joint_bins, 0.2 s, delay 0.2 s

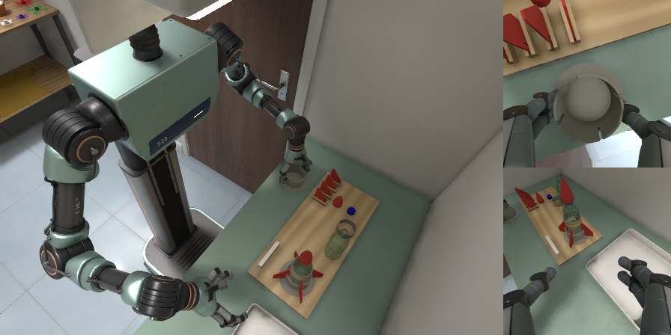R joints -1 32 119 60 -79 54, 480 -212 219, 39 55 -74, 82 -58 0, 90, tips 0 -54 145, 12 53 147, -12 53 147. L joints -22 35 117 33 -80 84, 347 339 56, 17 -6 -98, -36 -93 0, 77, tips 0 50 146, 12 -44 146, -12 -44 146. Torso joints 816. Base. Camera 633 -385 1060, -35 51 -79, 80 61 3

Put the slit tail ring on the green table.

128 128 129 128 128 128 183 128 128 128 128 128 128 128 128 128 127 130 128 129 130 129 125 128 128 128 128 128 128 128 128 128 128 128 128 128
